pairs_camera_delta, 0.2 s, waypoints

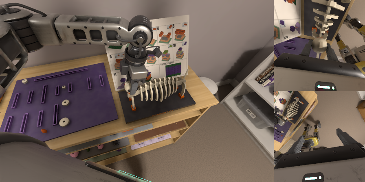R 319 -123 34, 0 60 80, 96 23 -17, 110. L -23 -19 466, -15 63 76, 28 76 -58, 46. Base. Head 17 53. Camera 506, 0 -60 -80

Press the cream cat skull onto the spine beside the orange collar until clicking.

R: position x=+0 y=+0 z=+0 | L: position x=-1 y=+0 z=+0 rotation rx=+0.0 ry=-0.1 rz=+0.1 grip=-10 | base forward=+0 left=+0 turn_left=+0.0
